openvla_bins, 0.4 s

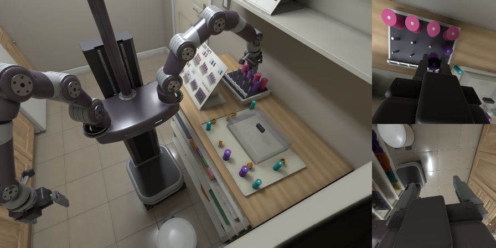R -478 305 649, 0 61 79, -86 41 -31, 94. L 392 -318 1093, 26 49 83, 46 70 -55, 30. Base. Camera 840, 0 -62 -79

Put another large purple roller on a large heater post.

128 128 128 128 128 128 255 138 124 147 128 129 129 0 128 128 128
